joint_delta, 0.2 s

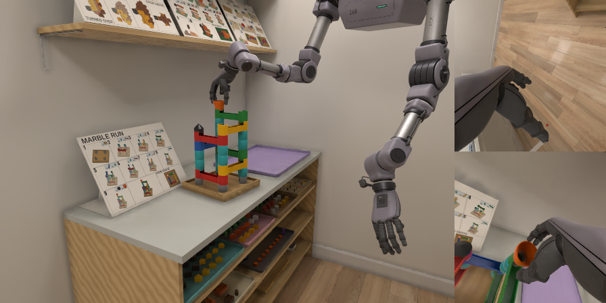R joints 18 0 84 -36 -95 77, 510 -375 1104, 2 1 -100, 14 -99 -1, 65, tips 15 6 124, 24 87 126, 5 87 125, -11 40 65, -27 39 58. L joints 9 9 39 147 37 -152, 323 352 746, -40 37 -84, -91 -28 31, 96, tips 15 12 123, 26 -105 124, 5 -106 125, -16 -106 122, -40 -102 103. Torso joints 720. Base. Camera 1189 841 1224, -49 -84 -24, -86 51 0

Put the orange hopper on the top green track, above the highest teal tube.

R503500513499487491501t500499500i500501500m500500500r500500500l500500501 B500500500
